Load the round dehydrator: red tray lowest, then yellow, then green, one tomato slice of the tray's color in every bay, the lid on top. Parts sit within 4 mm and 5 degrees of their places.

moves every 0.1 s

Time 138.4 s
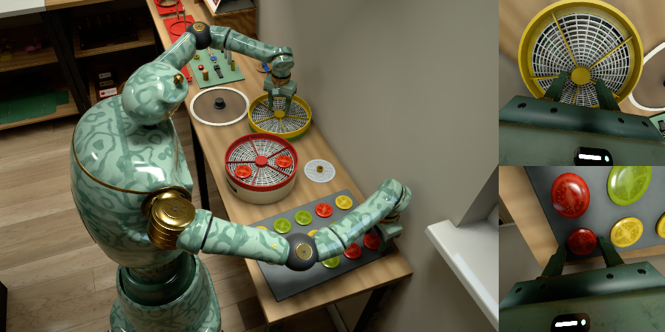C549 R591776414500600500460500591061e529729377 L527765549500600500412500548054e457695564

R499508500
hold
hold
hold
R499500500500500500493
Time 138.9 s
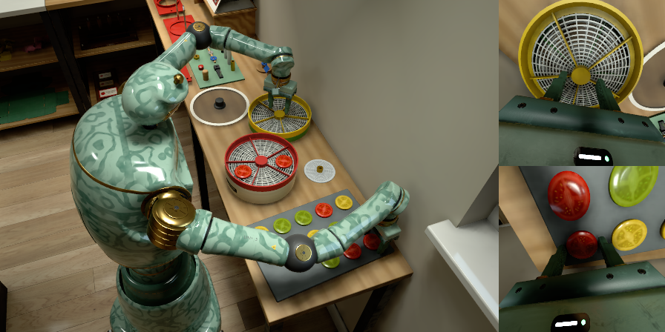C549 R591778414500600500459500591061e529730377 L527765549500600500412500548054e457695564

hold
hold
hold
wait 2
R499491501
R496482504500499500500
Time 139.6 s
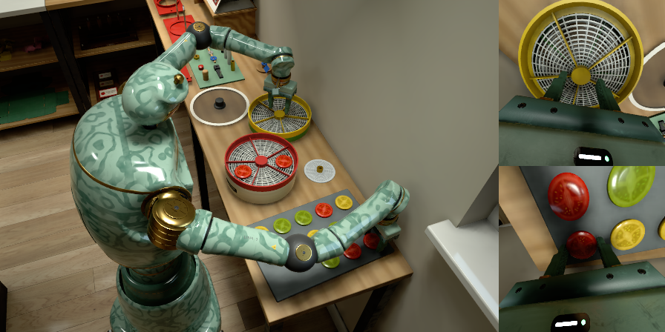C549 R591776414500600500459500591054e529729377 L527765549500600500412500548054e457695564

R487476513501496500500
R477476523500493500500
R469478532500490500500
R465480537500488501500e501498504
R462481539500488501500e502497508
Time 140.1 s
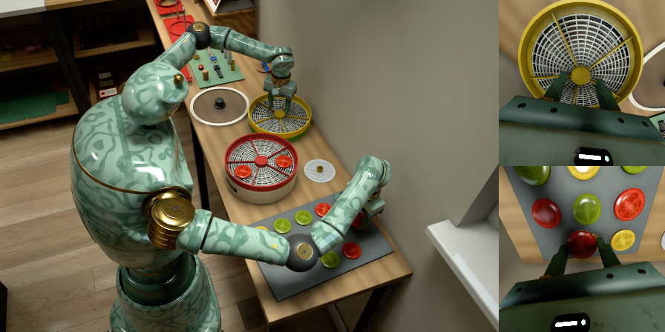C549 R578765428500600500446500584054e529727376 L527765549500600500412500548054e457695564

R462481540500488501500
R462482540500488501500
R462482539500488501500
R462481540500488500500
R462481540501487500500
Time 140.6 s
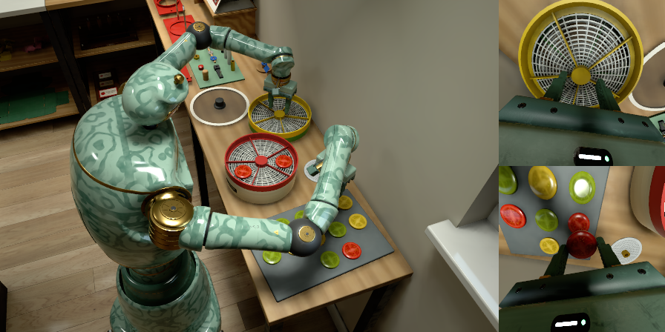C549 R559756449501600500429501571054e531722383 L527765549500600500412500548054e457695564

R461482540501487501500e501489527
R461483539500488501500e500489530
R462485539500488501500e498489532
R462488540500488500500e497489534
R462491541500488500500e494493536
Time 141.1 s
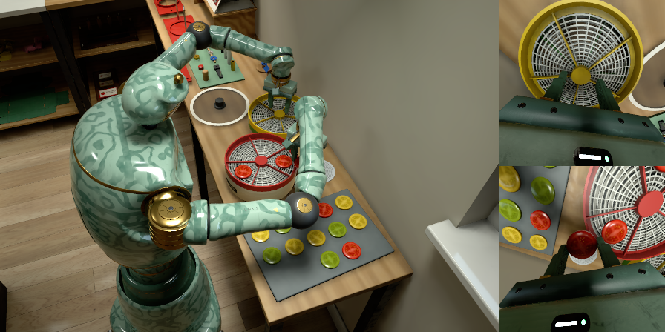C549 R539748469501600500415501553054e531715398 L527765549500600500412500548054e457695564

R461497540500488500500
R461501541501488501500
R462504540501488501500
R464506537500489500500e484507537
R468506533500490500500
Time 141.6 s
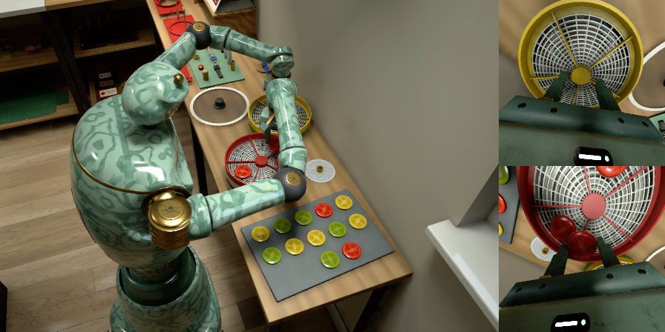C549 R520750490500600499406500535054e525715418 L527765549500600500412500548054e457695564

R475505525501493500500
R483503517501495500500
R492501508
R497500502
hold
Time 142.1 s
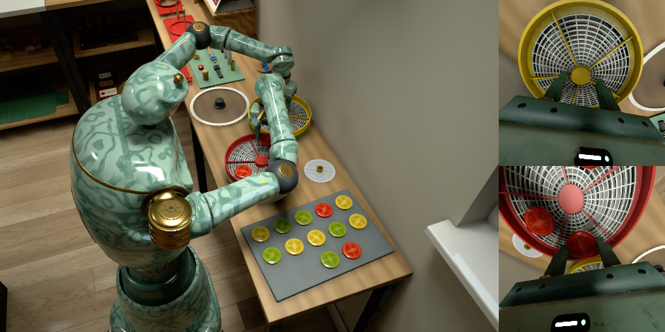C549 R514751496500600500404500529054e520717426 L527765549500600500412500548054e457695564

hold
hold
R501509501
R501517502
R501520501
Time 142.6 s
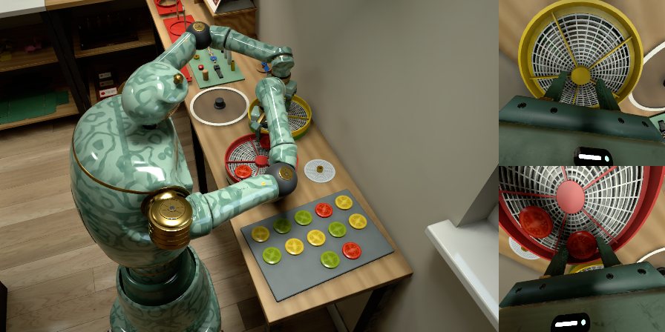C549 R514756496500600500404500529054e520720426 L527765549500600500412500548054e457695564

R500517500e497517500
R500510500
R499504500500499500506
hold
hold
hold
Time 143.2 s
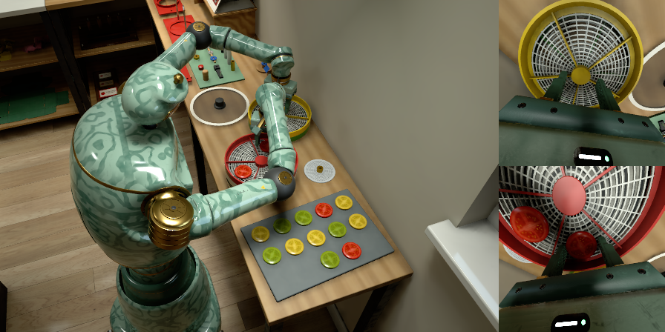C549 R514760496500600500404500528060e519724426 L527765549500600500412500548054e457695564

R500489499
R502480497
R509477488500500500503
R517482478500499500500
R526488467
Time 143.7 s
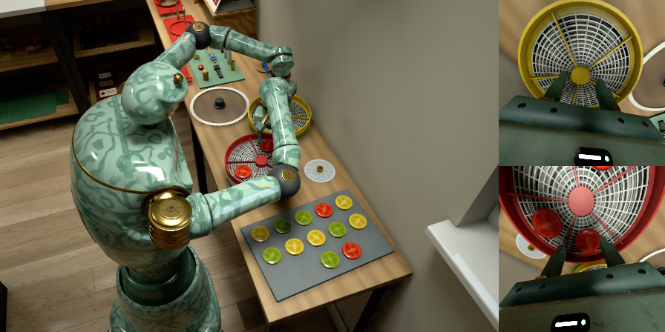C549 R518752492500600500404500528063e522718422 L527765549500600500412500548054e457695564

R532495460500498500500
R535498457
R535499456500498500500
R535499456
R535500456500498500500e508497459
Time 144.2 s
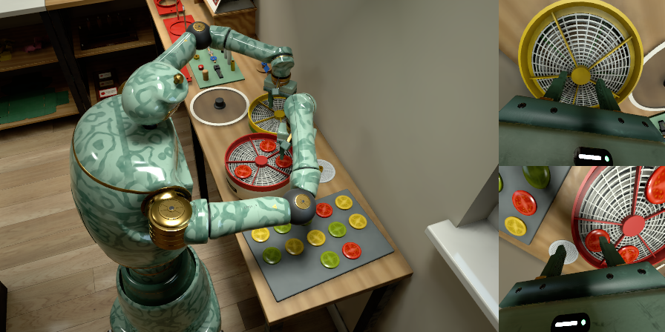C549 R536751470500600501403500525063e530718401 L527765549500600500412500548054e457695564

R535504457
R534510458499498499500
R531521461499498499500
R528530465
R524536471500498500500e493533481
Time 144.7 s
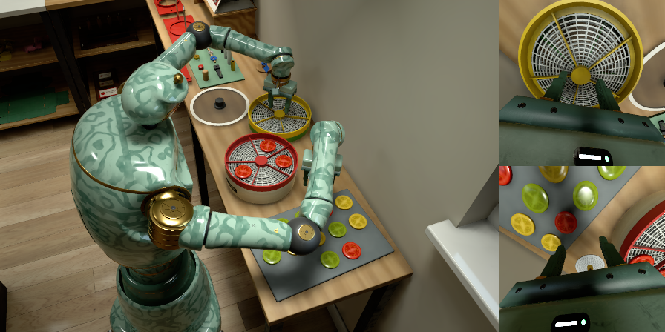C549 R553759450500600500402500521063e530724383 L527765549500600500412500548054e457695564

R519535477e492533488
R513529484
R508520490499499499500
R503510495
R500503498
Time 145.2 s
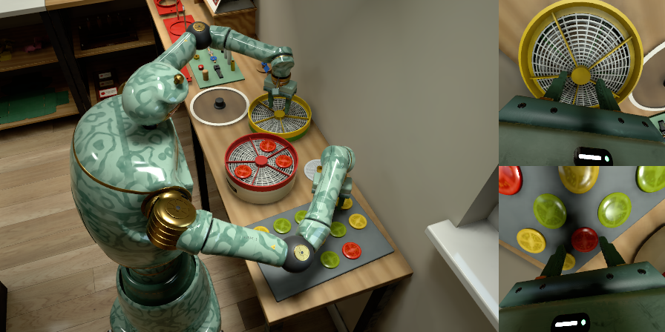C549 R559772442500600500402500519063e527735379 L527764549500600500412500548054e457695564

hold
hold
hold
R498505502
R496511504
R497514503
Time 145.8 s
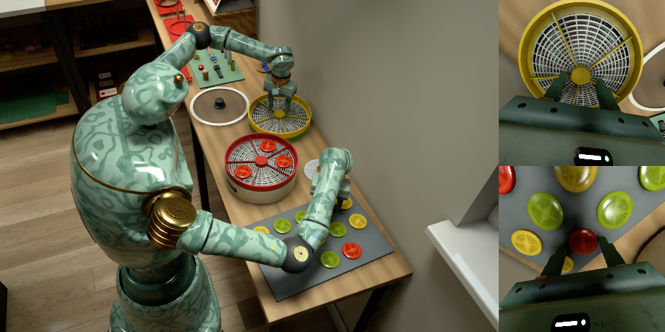C549 R558775443500600500402500519063e527737379 L527765549500600500412500548054e457695564

R498512501
R499508500
hold
hold
hold
R500500500501500500490
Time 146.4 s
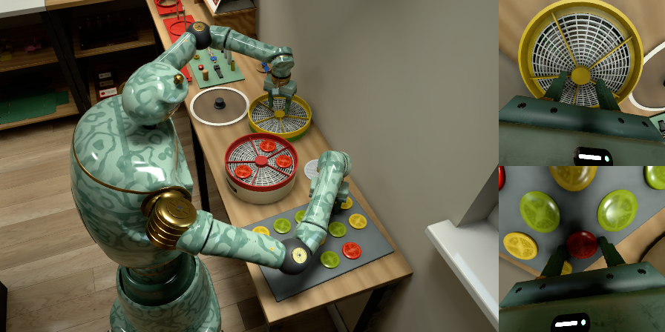C549 R558778443500600500402500519063e526739380 L527765549500600500412500548054e457695564

hold
hold
hold
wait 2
R499491500
R496481501500499500500
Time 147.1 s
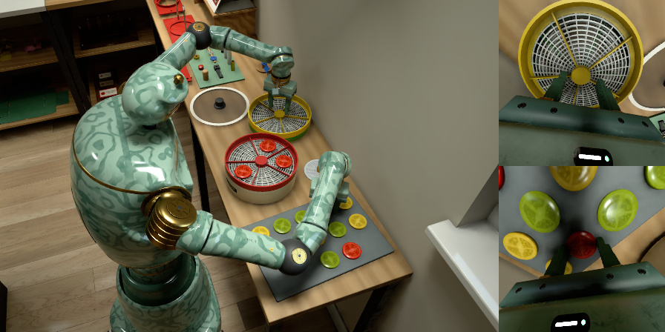C549 R558777443500600501402500519053e526739380 L527765549500600500412500548054e457695564

R489471504500496500500
R480465507499492500500
R472461510499489500500
R467461513500486500500e507473505
R462464515500485500500e506471507
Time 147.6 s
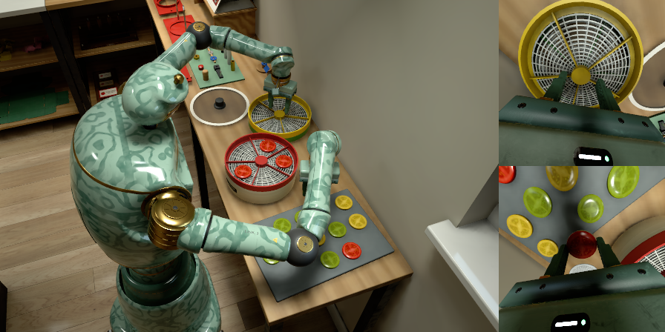C549 R548760447501600500400501504053e530726380 L527765549500600500412500548054e457695564

R458469517500484501500e505469509
R454477518500484501500
R451486519500484501500
R453496518500485501500
R458502517500487500500
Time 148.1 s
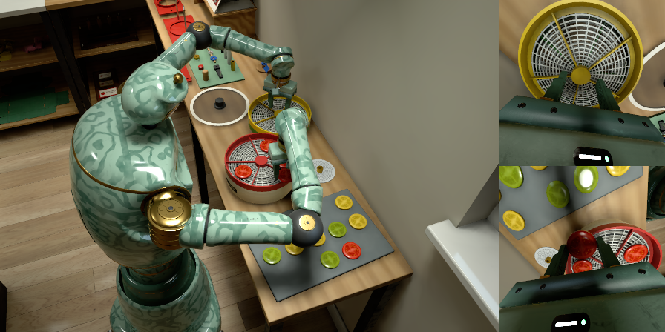C549 R525750456500600500403500477053e532715387 L527765549500600500412500548054e457695564

R468504513500490500500
R478503509500494501500
R489501504500497501500
R495500501
hold
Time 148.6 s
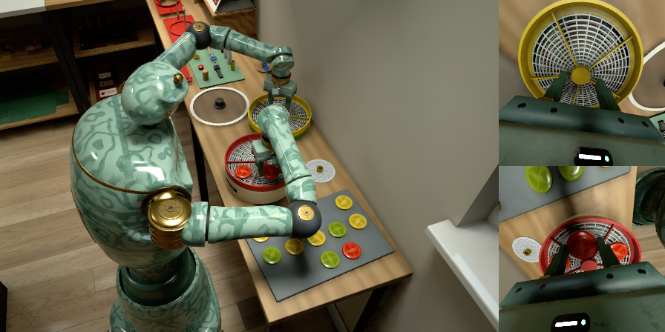C549 R515751460500600500406500467053e531715392 L527765549500600500412500548054e457695564

hold
hold
R498509501e499513502
R497518502
R497521501
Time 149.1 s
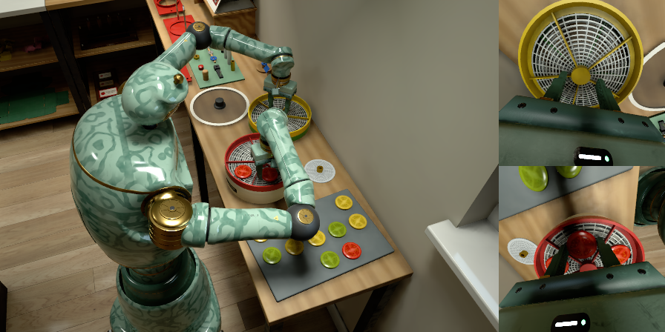C549 R515756461500600500406500467053e531720393 L527765549500600500412500548054e457695564

R499517500
R499511500
R500504500500501500507
R500501500
hold
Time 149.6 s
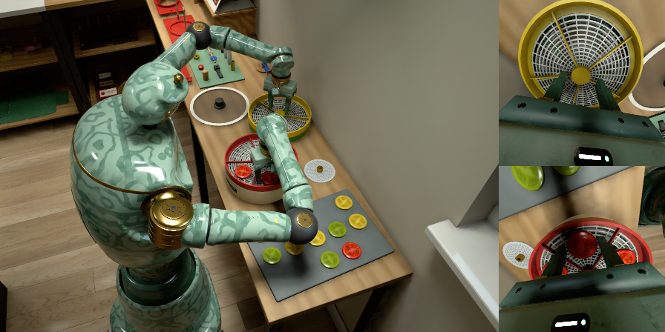C549 R515760461500600500405500467060e530724393 L527765549500600500412500548054e457695564

hold
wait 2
R499489499
R500480498
R505477494500498500500
R512481488500496500500
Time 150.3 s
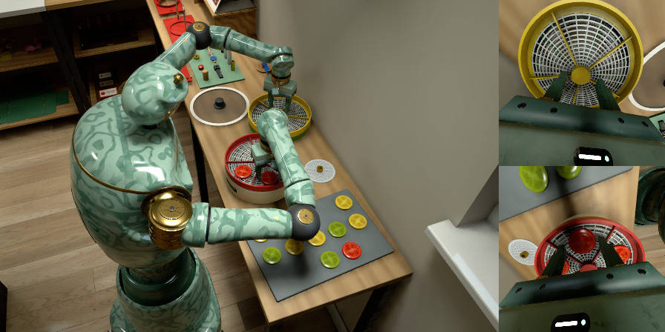C549 R515754460500600500406500466060e531718392 L527765549500600500412500548054e457695564

R522488480501494500500
R530495472501492500500
R536503466500490500500e498505464
R539508464499489499500e496504462
R539512463500489499500
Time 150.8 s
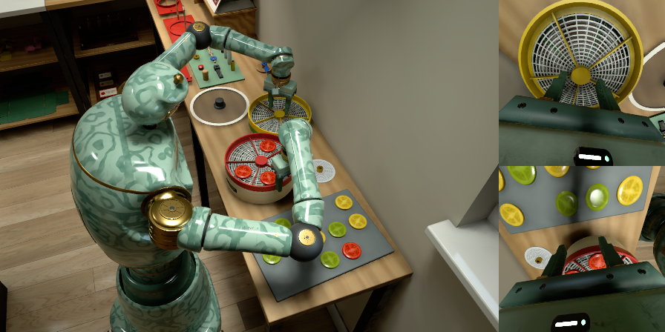C549 R531752446500600500412500453060e531718376 L527765549500600500412500548054e457695564

R539514463500489499500
R539517463500488500500
R540517463499488499500
R539517464500489499500e491514480
R539517464500489499500e491514483
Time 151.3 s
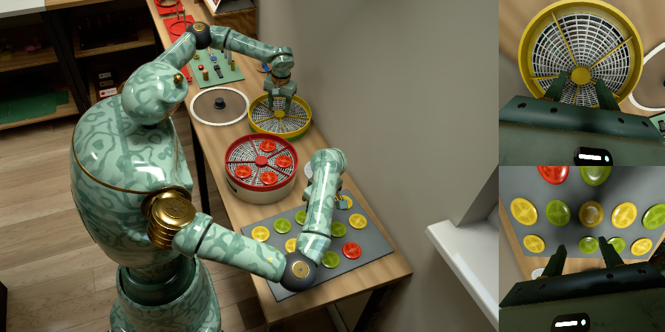C549 R552761427499600500424500435060e526727362 L527765549500600500412500548054e457695564

R539517464500489499500e492517489
R539517464500489499500
R537516466499489499500
R533514470499490499500
R525511478500493499500
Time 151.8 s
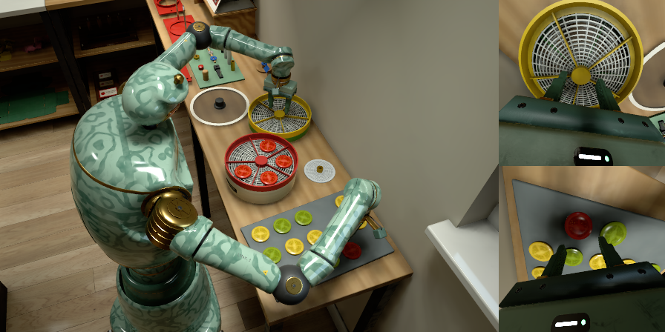C549 R571770409499600500438499422060e523735359 L527764549500600500412500548054e457695564

R517507485500495499500
R508503493
hold
hold
hold
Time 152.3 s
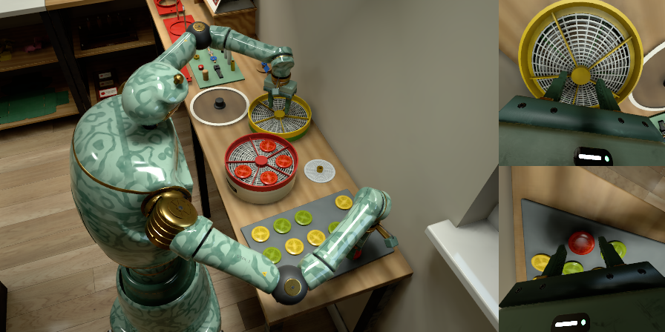C549 R575772405499600500441500419060e522736359 L527765549500600500412500548054e457695564

hold
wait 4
R497505504
R495511506500500499500
R496514505
R498512502
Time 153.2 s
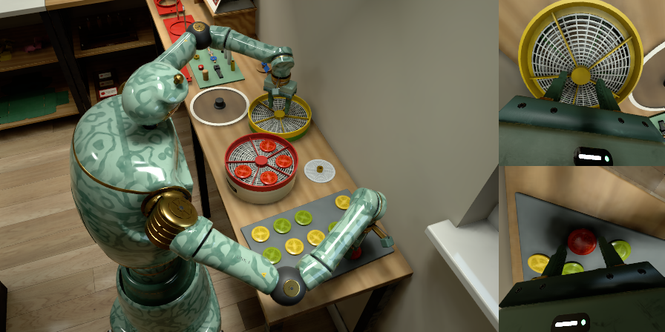C549 R574776407500600500441500419060e521739360 L527765549500600500412500548054e457695564

R499508500
hold
R500500500
hold
R500500500500500500493
hold
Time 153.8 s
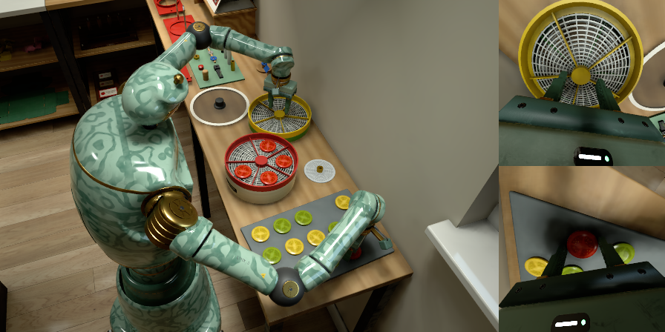C549 R574778407500600500441500419054e521740360 L527765549500600500412500548054e457695564

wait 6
R499500499
hold
hold
hold
R498491501
R495482504e503492500
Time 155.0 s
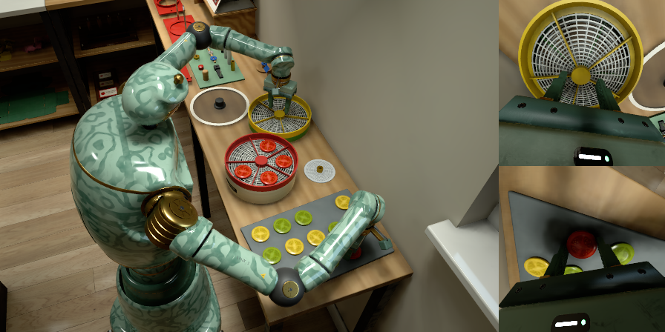C549 R574777407500600500441500419054e521740360 L527765549500600500412500548054e457695564

R486475513
R476475524
R468476532
R463478537
R461479539
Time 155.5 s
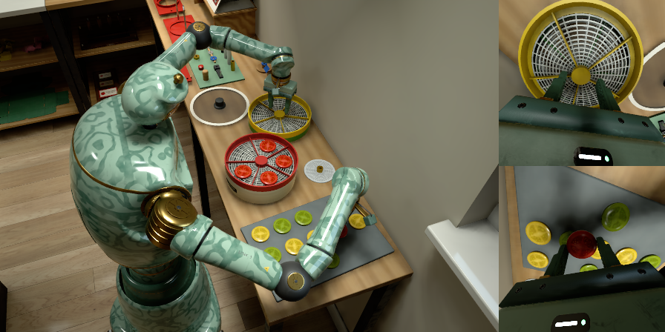C549 R562765419501600500441500419054e524732361 L527765549500600500412500548054e457695564

R460480539501499501500
R461480539
R461480539e511481525
R461480539500500501500e510482529
R460480539e509480532
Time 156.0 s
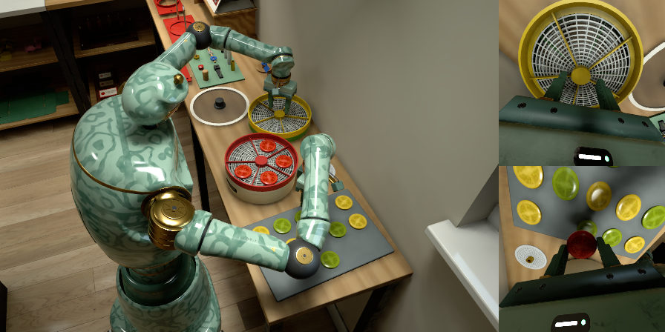C549 R542755439501600500442500419054e529722371 L527765549500600500412500548054e457695564

R460481539500499501500e507479534
R460484540e505481537
R460489541e503485540
R460494540e500490542
R460498540e497494544
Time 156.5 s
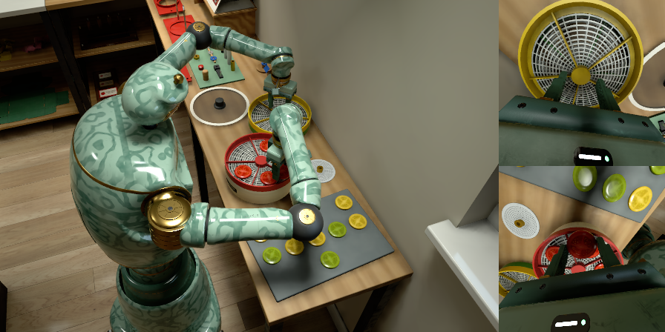C549 R522748460500600500442500418054e532713391 L527765549500600500412500548054e457695564

R459501541
R459504541
R460505540
R462505538501499501500e485503544
R466505534e484505539
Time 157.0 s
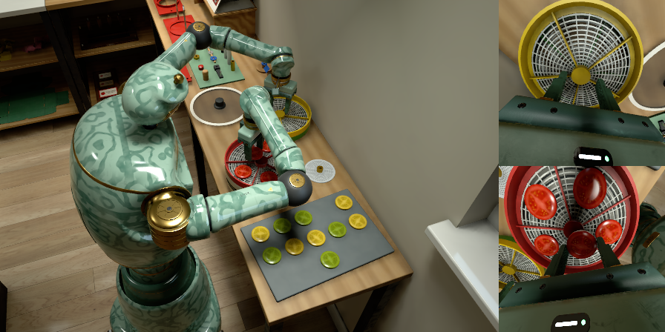C549 R501750481500600499443500418054e526711415 L527765549500600500412500548054e457695564

R474504526e486504530
R482502518e490502520
R491501509
hold
hold
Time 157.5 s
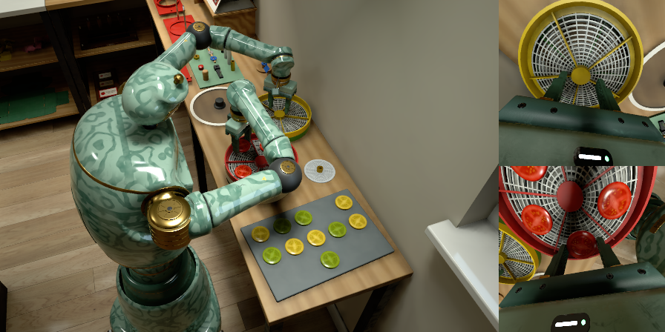C549 R493751489500600500443500418054e522712424 L527765549500600500412500548054e457695564

R500499500500500500500
hold
hold
hold
R500508500 L500509499
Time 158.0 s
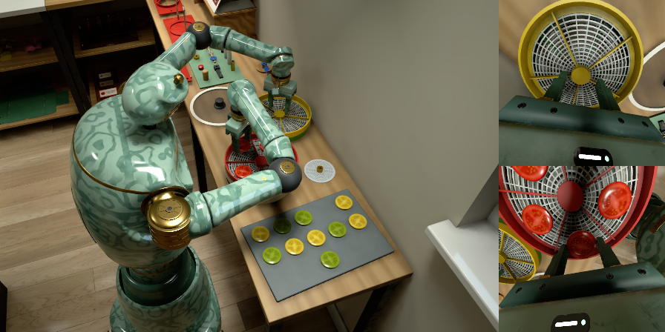C549 R493751489500600500443500418054e522712424 L527765549500600500412500548054e457695564

R501517501 L500518500500501500500
R501520501 L500523500
R500516500 L500520500
R499510499 L499512500
L499504500
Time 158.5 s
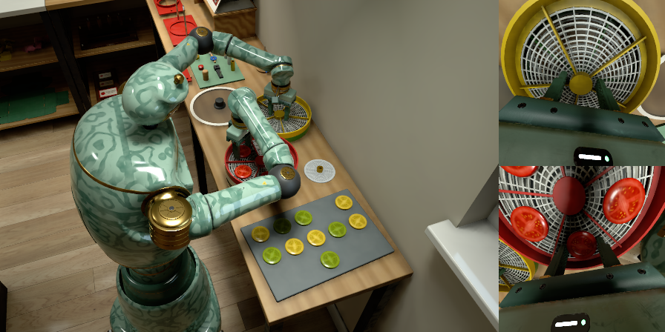C549 R493759490500600500443500418054e522719424 L527774549500600500413500548054e458700564

hold
hold
R500500500500500500507 L500500499500500500472
hold
hold
